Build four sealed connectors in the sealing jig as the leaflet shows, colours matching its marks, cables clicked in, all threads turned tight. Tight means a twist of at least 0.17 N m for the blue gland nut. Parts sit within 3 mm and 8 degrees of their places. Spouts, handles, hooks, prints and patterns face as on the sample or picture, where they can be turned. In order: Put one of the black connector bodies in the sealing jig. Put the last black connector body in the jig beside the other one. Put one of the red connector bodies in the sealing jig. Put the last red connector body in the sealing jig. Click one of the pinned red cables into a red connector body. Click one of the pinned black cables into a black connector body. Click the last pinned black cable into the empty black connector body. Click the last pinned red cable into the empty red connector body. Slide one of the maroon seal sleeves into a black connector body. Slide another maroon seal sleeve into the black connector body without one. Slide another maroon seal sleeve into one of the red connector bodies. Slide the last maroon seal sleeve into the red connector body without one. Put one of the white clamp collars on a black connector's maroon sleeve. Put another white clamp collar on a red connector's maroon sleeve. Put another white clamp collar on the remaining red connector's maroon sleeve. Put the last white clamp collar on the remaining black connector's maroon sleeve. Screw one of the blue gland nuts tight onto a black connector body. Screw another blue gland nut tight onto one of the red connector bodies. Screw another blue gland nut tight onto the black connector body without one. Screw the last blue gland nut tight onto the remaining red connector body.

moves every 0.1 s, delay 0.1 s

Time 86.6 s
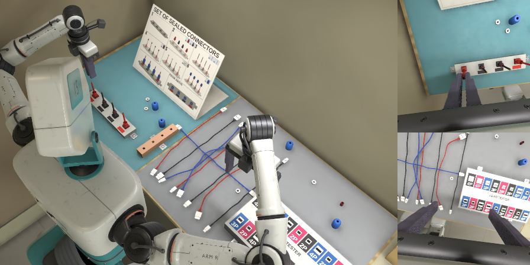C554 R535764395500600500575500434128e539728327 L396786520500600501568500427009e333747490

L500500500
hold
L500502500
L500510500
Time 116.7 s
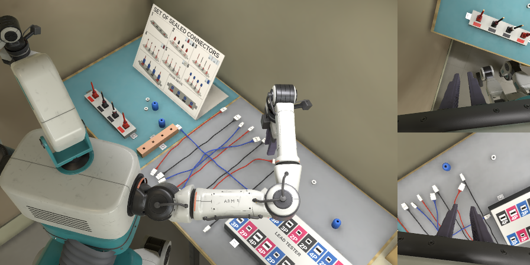C554 R563791441499600500511500401031e553745369 L361771487500600500594500466020e302737454

R548514481
R548517482
R546522483
R542528485
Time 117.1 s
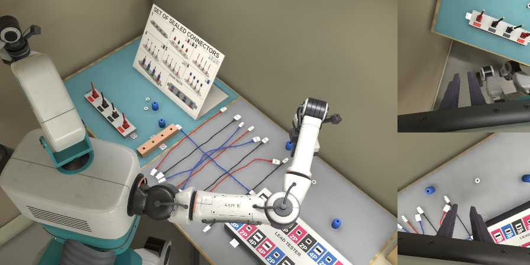C554 R585798433499600500510500401031e553748367 L361771487500600500594500466020e302737454

R534532488
R522532493
R511525497
R504512500
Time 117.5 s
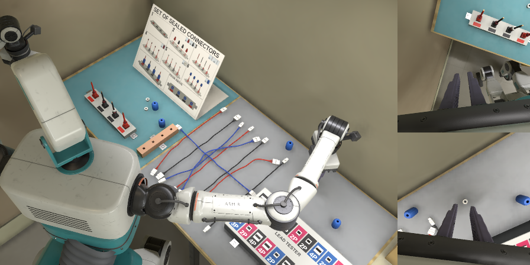C554 R597811428499600500510500401031e554749368 L361771487500600500594500466020e302737454

R501503500
R500500501
hold
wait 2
R499500501
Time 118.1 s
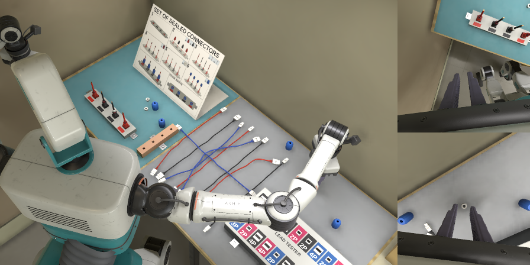C554 R598813428500600500510500401031e554749368 L361771487500600500594500466020e302737454

hold
hold
hold
R501510499
R502519498
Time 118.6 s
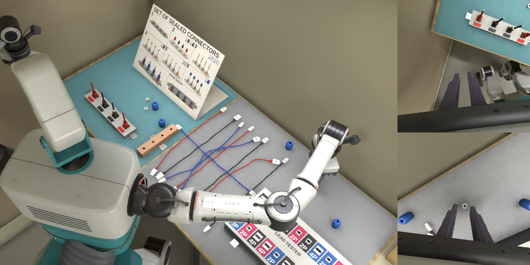C554 R598814429500600500510500401031e554749368 L361771487500600500594500466020e302737454

R502515498
R501505500
hold
hold
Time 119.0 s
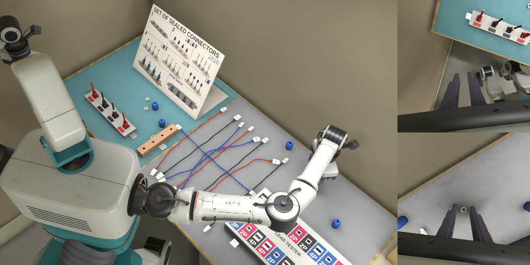C554 R598819428500600500510500401031e554750368 L361771487500600500594500466020e302737454

R500500500500500500479
hold
hold
hold
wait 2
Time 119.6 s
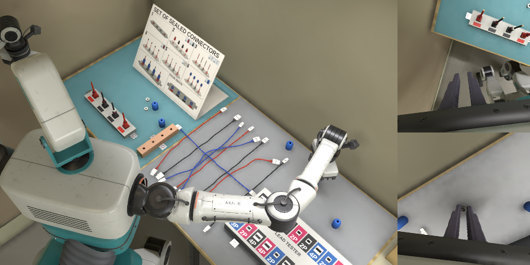C554 R598819428500600500510500401014e554750368 L361771487500600500594500466020e302737454

R500497500
R499484501
R495470502
R486461505
R477458508
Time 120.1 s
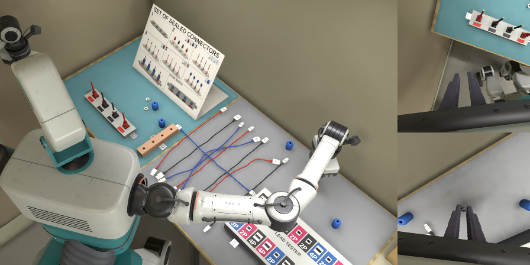C554 R597810429500600500510500401014e554749367 L361771487500600500594500466020e302737454

R467461511499500500500
R460468513
R456475515
R453480517
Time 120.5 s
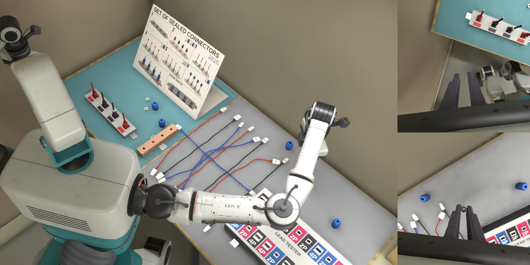C554 R581794434501600500510500401014e553747367 L361771487500600500594500466020e302737454

R451484518
R450487518
R449490517e500490512
R449492517e499486512
